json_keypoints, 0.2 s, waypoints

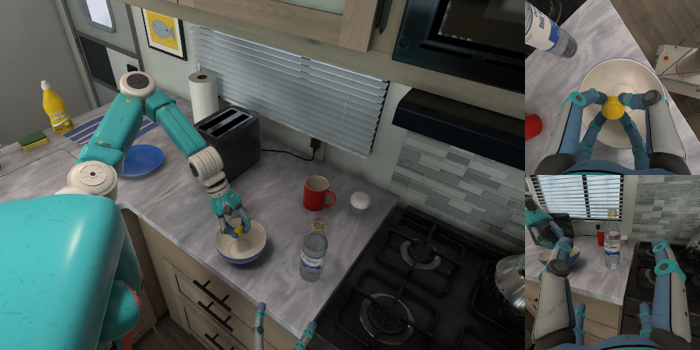R 436 -10 128, 47 87 -11, 59 -41 -70, 126, tips 0 -73 123, 73 0 123, 0 73 123, -73 0 123. L 363 295 95, 35 -34 -87, -56 -82 9, 24, tips 0 19 120, 18 0 120, 0 -18 120, -19 0 120. Camera 348 -320 819, 9 76 -65, 99 -11 1
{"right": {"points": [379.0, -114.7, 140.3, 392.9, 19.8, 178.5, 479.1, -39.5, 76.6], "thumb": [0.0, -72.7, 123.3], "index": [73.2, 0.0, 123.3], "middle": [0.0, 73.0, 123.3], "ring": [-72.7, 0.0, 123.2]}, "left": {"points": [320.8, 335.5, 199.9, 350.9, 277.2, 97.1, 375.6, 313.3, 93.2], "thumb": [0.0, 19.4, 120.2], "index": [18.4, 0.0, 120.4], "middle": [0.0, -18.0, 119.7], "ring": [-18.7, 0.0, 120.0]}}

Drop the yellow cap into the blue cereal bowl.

{"right": {"points": [379.5, -114.6, 141.4, 392.5, 20.2, 178.7, 479.3, -39.2, 77.3], "thumb": [0.0, -74.1, 122.6], "index": [72.9, 0.0, 123.4], "middle": [0.0, 74.0, 123.1], "ring": [-73.5, 0.0, 123.0]}, "left": {"points": [321.7, 334.9, 200.7, 355.5, 283.4, 96.7, 371.5, 307.5, 94.0], "thumb": [0.0, -9.7, 98.7], "index": [-21.5, 0.0, 82.8], "middle": [0.0, 21.1, 84.1], "ring": [21.3, 0.0, 82.5]}}
